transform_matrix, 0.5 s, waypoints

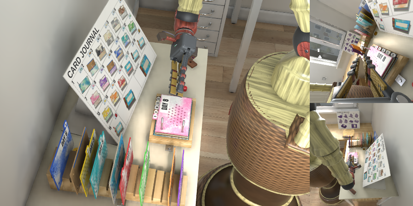R 363 124 913, -31 91 -26, 47 -10 -88, 13. Camera 99 953 1876, 24 -59 -77, -90 -43 5
matrix: 0.830 0.466 -0.306 0.363 0.392 -0.097 0.915 0.124 0.397 -0.879 -0.263 0.913; gripper: 0.013

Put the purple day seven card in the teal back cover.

matrix: 0.261 0.916 -0.306 0.300 0.508 0.139 0.850 0.231 0.821 -0.377 -0.429 0.947
